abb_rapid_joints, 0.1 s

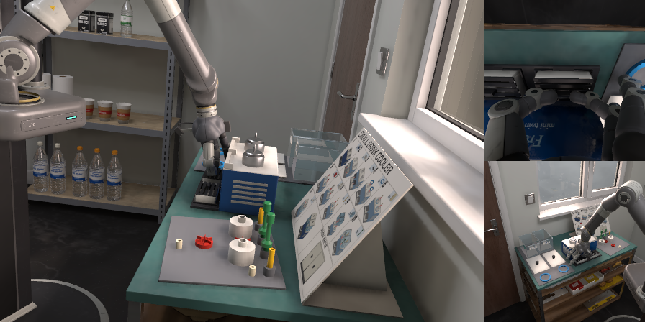R joints -57 36 -15 113 7 23 -85, 474 365 44, 20 9 -98, -37 93 1, 20, tips 0 -24 157, 30 103 172, 0 19 160, -30 103 172. Torso joints 729. Base. Camera 1107 -781 507, -41 86 -31, 88 46 11
MoveAbsJ [-56.5,36.2,-15.4,113.3,7.3,23.2,-84.6], vmax, fine, tool0;
g_MoveTo 19.9;
Set_thumb [0.0,-24.0,157.2];
Set_index [30.3,103.3,172.2];
Set_middle [0.0,19.2,160.1];
Set_ring [-30.3,103.0,172.3];
Set_torso [729.3];
Set_base [0.0,0.0,0.0];

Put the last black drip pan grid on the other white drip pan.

MoveAbsJ [-56.6,36.1,-15.5,113.3,7.2,23.3,-84.5], vmax, fine, tool0;
g_MoveTo 17.1;
Set_thumb [0.0,-23.0,157.2];
Set_index [30.3,103.0,172.4];
Set_middle [0.0,18.2,160.1];
Set_ring [-30.3,102.9,172.3];
